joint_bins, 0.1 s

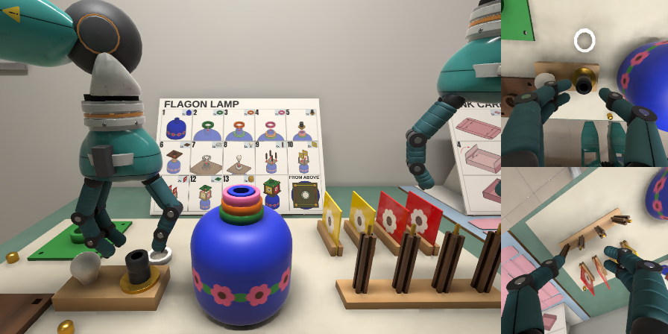R joints 92 75 -70 109 95 -86 -7, 463 -249 185, 0 0 -100, 46 89 1, 58, tips 0 -38 146, 12 36 147, -12 37 146. L joints 90 56 -78 103 -94 80 -24, 471 151 96, -1 0 -100, 0 -100 0, 42, tips 0 30 145, 12 -27 146, -12 -30 147. Torso joints 452. Base. Head 0 17. Camera 199 0 281, 96 0 -30, 0 -100 0

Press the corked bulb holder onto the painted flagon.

128 128 128 128 128 128 128 117 128 128 128 128 128 128 128 128 128 127 128 128 129 126 126 128 69 128 128 128 128 127 128 128 128 128 128 128 128 128 128 128
